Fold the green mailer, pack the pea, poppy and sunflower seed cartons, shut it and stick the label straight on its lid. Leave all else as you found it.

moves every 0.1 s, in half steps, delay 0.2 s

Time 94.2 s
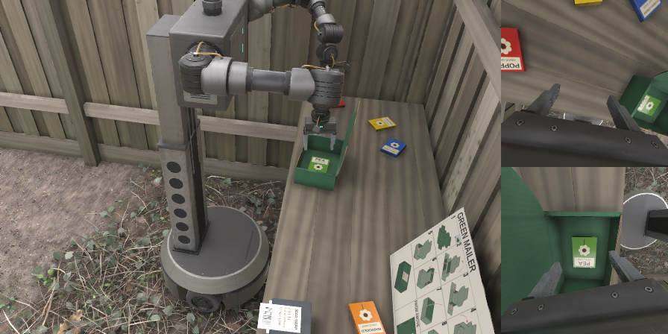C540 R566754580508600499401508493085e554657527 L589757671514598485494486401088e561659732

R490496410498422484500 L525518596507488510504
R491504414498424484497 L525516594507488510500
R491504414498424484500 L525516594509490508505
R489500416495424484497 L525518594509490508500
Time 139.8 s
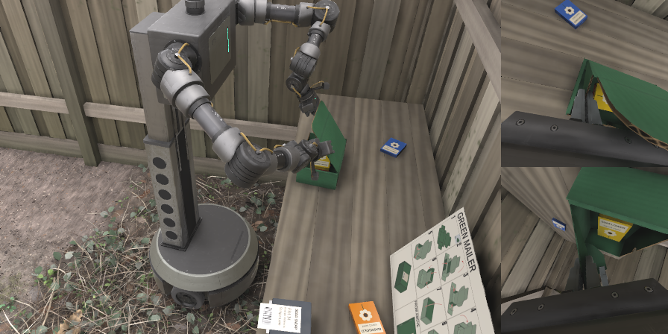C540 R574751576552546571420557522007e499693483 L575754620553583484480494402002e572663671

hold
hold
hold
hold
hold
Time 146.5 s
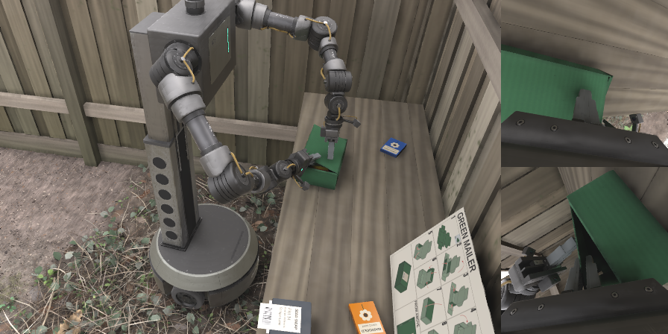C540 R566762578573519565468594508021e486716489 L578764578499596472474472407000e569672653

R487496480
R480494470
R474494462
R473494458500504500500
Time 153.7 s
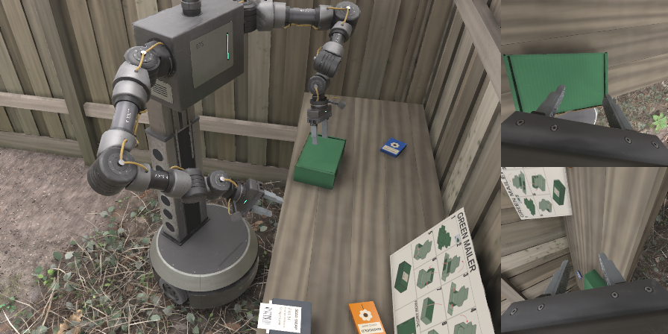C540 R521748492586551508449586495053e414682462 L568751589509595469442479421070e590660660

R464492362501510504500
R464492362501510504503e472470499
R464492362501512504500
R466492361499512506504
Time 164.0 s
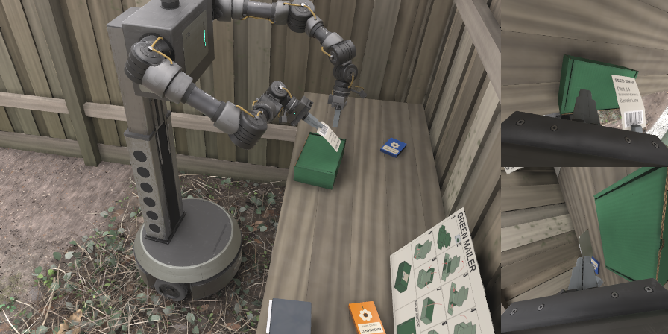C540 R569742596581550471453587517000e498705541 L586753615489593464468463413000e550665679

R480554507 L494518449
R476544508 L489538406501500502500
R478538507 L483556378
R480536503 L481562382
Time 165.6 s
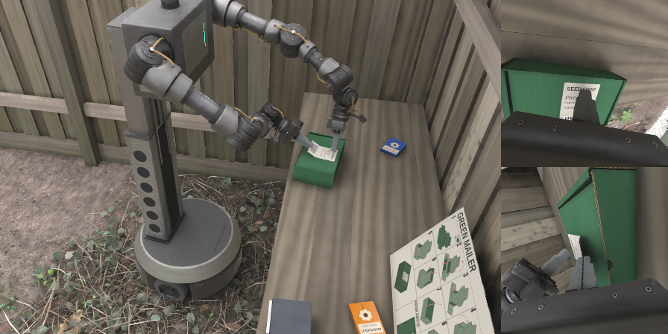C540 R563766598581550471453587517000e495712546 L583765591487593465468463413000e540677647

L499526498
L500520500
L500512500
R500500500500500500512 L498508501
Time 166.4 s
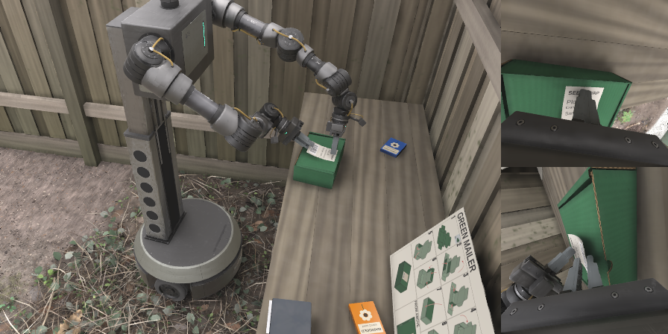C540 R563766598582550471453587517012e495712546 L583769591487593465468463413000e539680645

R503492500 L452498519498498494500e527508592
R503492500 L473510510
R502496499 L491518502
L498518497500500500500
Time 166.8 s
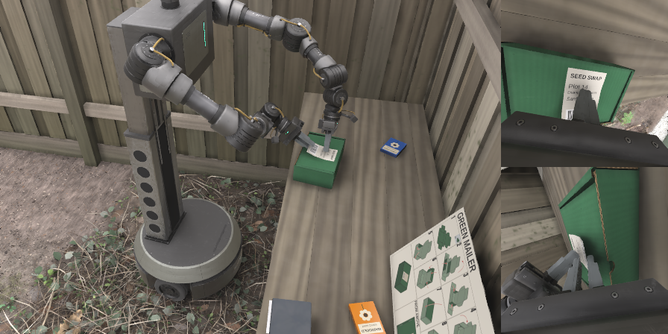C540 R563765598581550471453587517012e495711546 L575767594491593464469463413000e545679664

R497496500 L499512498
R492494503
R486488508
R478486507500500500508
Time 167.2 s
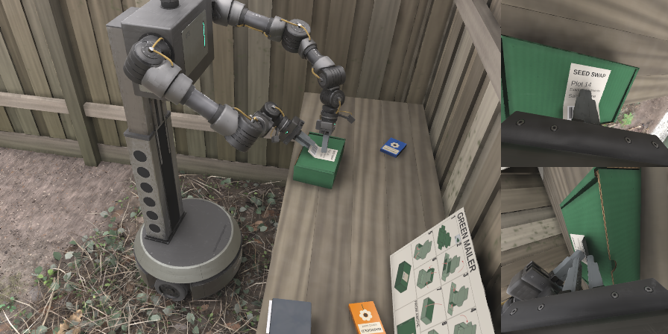C540 R563764597581550471453587517012e495711546 L574769594492593464469463413000e545680664

R470474503
R467462492500500500525
R474444469 L497496500
R485432444500502500526 L494480502
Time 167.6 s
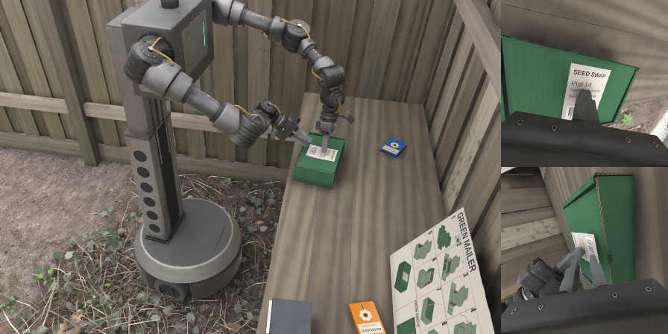C540 R559761599582550471453587517020e497708545 L574769594492593463469463413000e545680664

R492426423e507446422 L473468508499500496500
R493424420e500448420 L450466517497498492500
R494444445500500500500e497462442 L443484520497496492500
R498472477 L458510517498498497500
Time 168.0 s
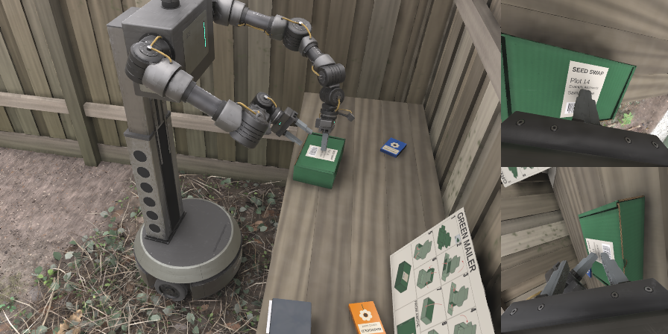C540 R555749590581550471453587517060e500699534 L573766594492593464468463413000e546678668

R500496497 L474530509
L489536506
L497528500
L497520500
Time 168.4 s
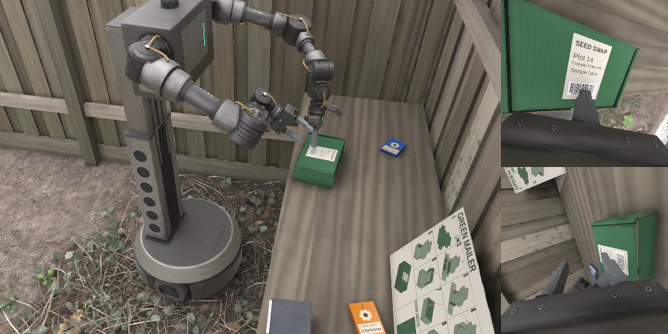C540 R554741583582550471453587517060e499694527 L563766598496592462468463413000e547680678

L497512500
hold
L497512500
hold
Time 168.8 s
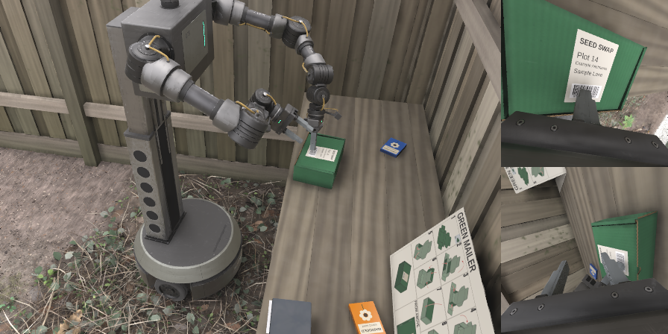C540 R554741583582550471453587517060e499694527 L563769598496592462468462413000e547682678

hold
L497470502
L496430505501500502518
L500406517
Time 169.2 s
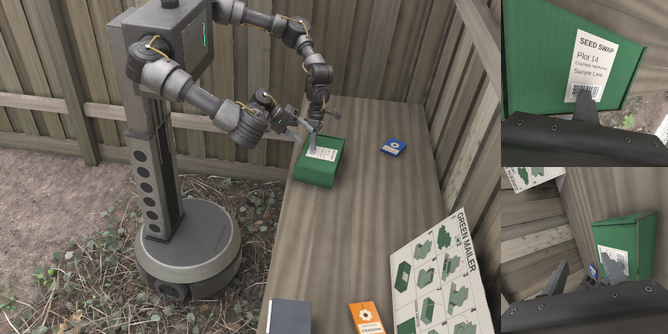C540 R554742583582550471453587517060e499694527 L563769598496592462468463413000e547681678

L498416534500500500539
L497428550
L499434556500500500540
L499440556501500502528
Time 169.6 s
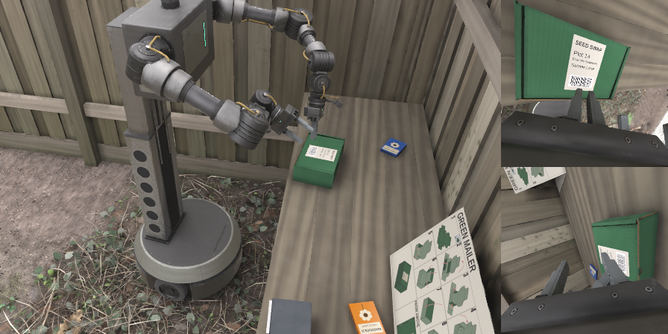C540 R554742582582550471453587517060e499694527 L563753602496592462468463413025e549671687

L500442550
L500462533e498472534
Le500482513
hold
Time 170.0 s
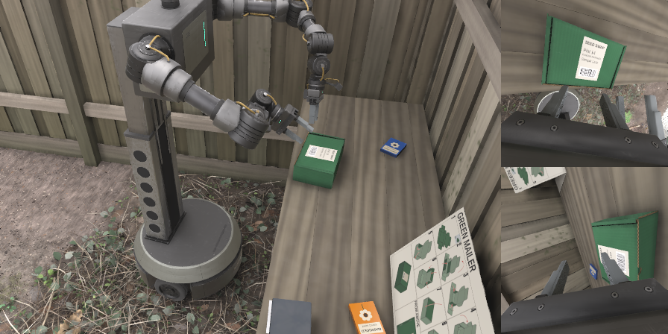C540 R554742583582550471453587517060e499694527 L563743612496593462469463413060e549666695

L499502498
hold
hold
hold
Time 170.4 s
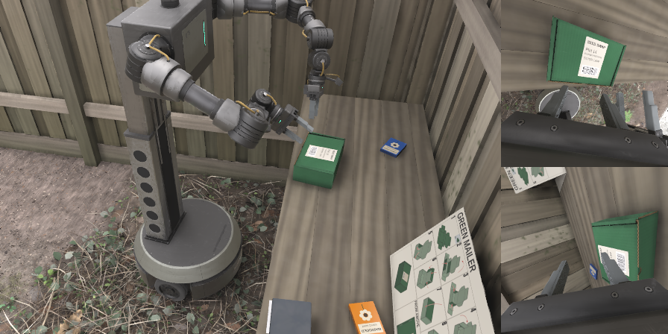C540 R554742583582550471453587517060e499694527 L563741614495593463469463413060e549663697

hold
hold
hold
hold
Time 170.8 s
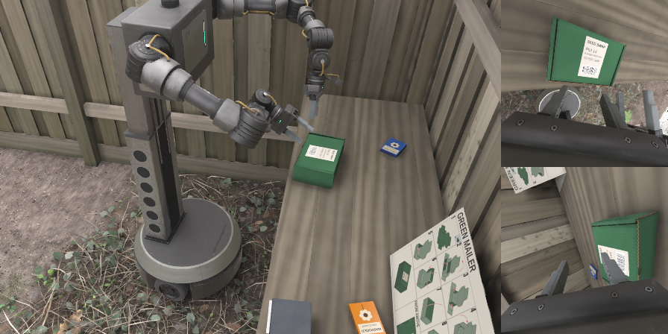C540 R554742583582550471453587517060e499694527 L563741614495593462469463413060e549663697

hold
hold
hold
hold
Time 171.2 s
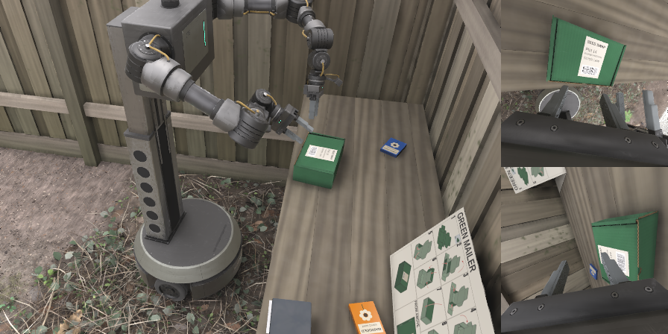C540 R554742583581550471453587517060e499694527 L563741614495593463469463413060e549663697

hold
hold
hold
hold
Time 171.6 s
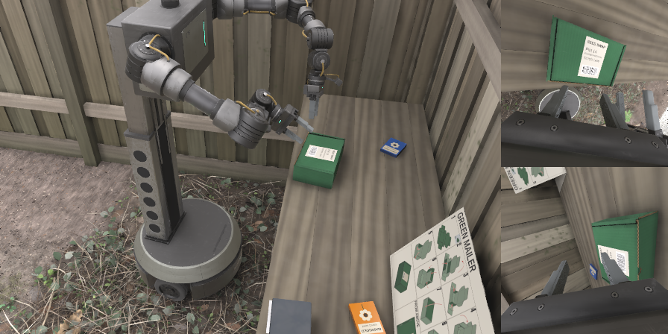C540 R554742583582550471453587517060e499694527 L563741614495593462469463413060e549663697

done
